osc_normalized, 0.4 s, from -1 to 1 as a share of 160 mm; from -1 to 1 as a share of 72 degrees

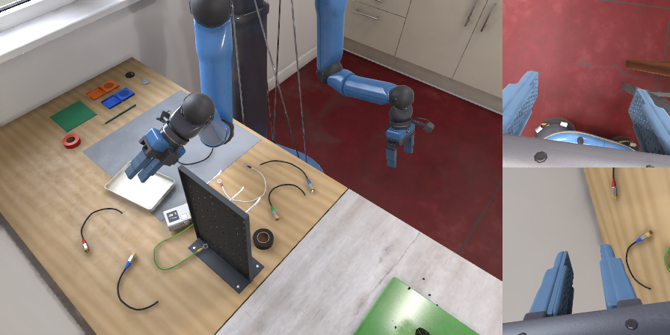R 328 -582 1008, -8 -81 -59, -6 59 -80, 30. L 502 237 729, 31 1 -95, 18 -98 5, 94. Base. Camera 979 -639 1700, -56 33 -76, 53 85 -3

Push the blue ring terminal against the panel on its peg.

[0.089, 0.539, 0.099, -0.068, 0.359, 0.241, 0.36, 0.000, 0.000, 0.000, 0.000, 0.000, 0.000, -1.00, 0.000, 0.000, 0.000]
